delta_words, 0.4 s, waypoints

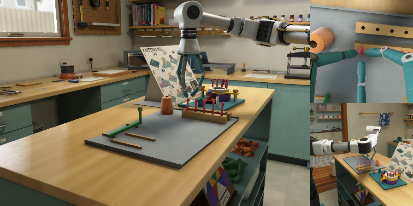R 124 209 1049, 0 100 0, 55 0 -84, 18, tips 0 -15 200, 14 7 199, -13 8 200. Camera 311, 0 23 97, 100 1 0

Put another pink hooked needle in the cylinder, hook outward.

R down 27 away 1 tipaway 0t500500500i500500500m499500500
